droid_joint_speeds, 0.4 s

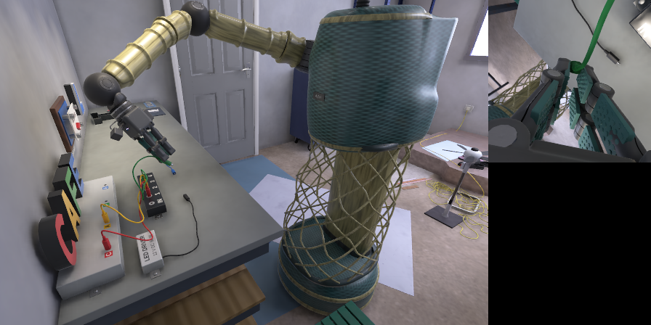R joints 111 14 49 71 -25 -82 6, 796 12 210, -51 24 -82, 32 -84 -45, 12. Torso joints 676. Base. Camera 865 716 516, -38 -80 -46, -90 44 -2

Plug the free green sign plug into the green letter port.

[-0.01, 0.08, 0.05, -0.21, -0.42, 0.23, -0.94, 1.00, -0.002, 0.000, 0.000, 0.000]
